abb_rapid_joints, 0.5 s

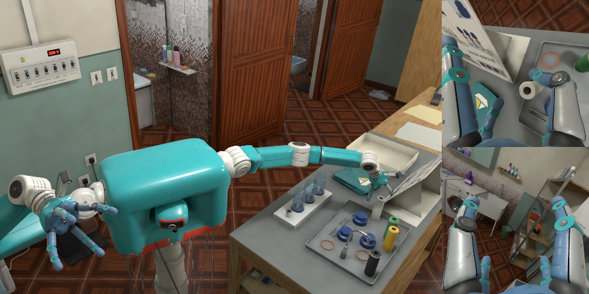R joints 46 82 15 130 -102 64 -32, 413 -292 1446, 90 44 -7, 39 -86 -33, 126, tips 0 -73 123, 72 0 123, 0 72 123, -72 0 123. L joints -14 78 26 48 -125 56 -58, 199 962 1009, 14 61 -78, 97 -23 0, 58, tips 0 36 123, 94 0 110, 0 -36 123, -92 0 112. Torso joints 514. Base. Camera 1012 -295 1996, -76 39 -52, 45 89 2
T_ROB_R: MoveAbsJ [45.9,81.6,15.1,129.6,-102.2,63.7,-32.1], vmax, fine, tool0;
T_ROB_R: g_MoveTo 126.1;
T_ROB_R: Set_thumb [0.0,-72.6,123.2];
T_ROB_R: Set_index [72.4,0.0,123.3];
T_ROB_R: Set_middle [0.0,72.4,123.3];
T_ROB_R: Set_ring [-72.4,0.0,123.3];
T_ROB_L: MoveAbsJ [-14.4,78.3,25.6,47.6,-124.7,56.5,-58.1], vmax, fine, tool0;
T_ROB_L: g_MoveTo 58.1;
T_ROB_L: Set_thumb [0.0,35.6,123.4];
T_ROB_L: Set_index [94.5,0.0,110.2];
T_ROB_L: Set_middle [0.0,-35.9,123.2];
T_ROB_L: Set_ring [-92.0,0.0,112.2];
Set_torso [513.6];
Set_base [0.0,0.0,0.0];

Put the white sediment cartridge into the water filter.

T_ROB_R: MoveAbsJ [45.6,81.4,15.2,129.8,-102.3,63.6,-32.1], vmax, fine, tool0;
T_ROB_R: Set_middle [0.0,72.3,123.3];
T_ROB_L: MoveAbsJ [-11.9,72.4,23.1,45.7,-128.7,51.6,-58.2], vmax, fine, tool0;
T_ROB_L: g_MoveTo 37.5;
T_ROB_L: Set_thumb [0.0,23.7,123.4];
T_ROB_L: Set_index [96.9,0.0,107.7];
T_ROB_L: Set_middle [0.0,-26.1,123.2];
T_ROB_L: Set_ring [-95.9,0.0,108.3];
Set_torso [514.8];
